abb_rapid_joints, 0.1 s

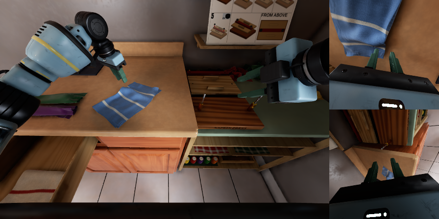R joints 138 65 -78 136 83 -80 -21, 461 -222 1068, 60 20 -77, -79 1 -61, 37. L joints 115 27 -63 67 77 -100 3, 660 202 967, 12 -13 -98, 55 83 -4, 31. Torso joints 359. Base. Head 0 49. Camera 209 0 1258, 66 0 -75, 0 -100 0
T_ROB_R: MoveAbsJ [137.9,65.2,-78.5,135.5,83.4,-80.1,-20.6], vmax, fine, tool0;
T_ROB_R: g_MoveTo 36.6;
T_ROB_L: MoveAbsJ [114.9,26.5,-63.0,66.5,76.7,-100.2,3.3], vmax, fine, tool0;
T_ROB_L: g_MoveTo 31.0;
Set_torso [359.2];
Set_base [0.0,0.0,0.0];
Set_head [0.0,48.6];

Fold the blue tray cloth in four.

T_ROB_R: MoveAbsJ [137.7,65.3,-78.6,135.6,83.2,-80.0,-20.5], vmax, fine, tool0;
T_ROB_L: MoveAbsJ [114.5,32.3,-63.4,74.4,79.9,-102.8,4.4], vmax, fine, tool0;
Set_torso [360.2];
Set_head [0.2,48.6];
